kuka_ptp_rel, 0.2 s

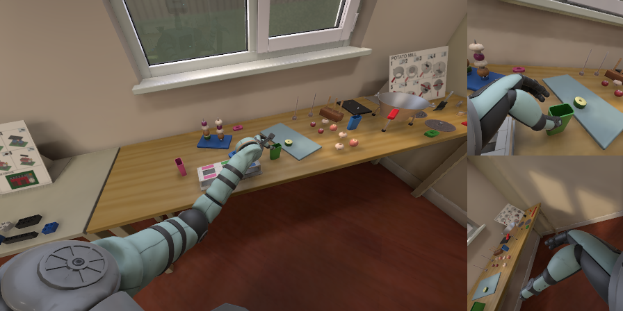R joints -9 48 69 140 -124 98 -111, 339 -407 343, 64 72 -29, 64 -70 -31, 81, tips 13 -10 103, 18 89 104, 3 90 105. L joints 44 14 -1 79 14 -61 102, 719 216 98, 62 -50 -60, -62 -78 0, 41, tips 13 -12 104, 18 -66 105, 4 -66 105. Torso joints 204. Base. Head 29 33. Camera 161 42 562, 62 41 -67, 48 -87 -9

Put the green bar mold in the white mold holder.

R: PTP_REL {A1 -0.01, A2 -0.01, A3 0.05, A4 0.03, A5 0.02, A6 0.02, A7 0.01}
L: PTP_REL {A1 1.72, A2 -0.78, A3 -0.83, A4 -5.48, A5 -2.91, A6 4.41, A7 0.37}
L: GRIP(41.1)
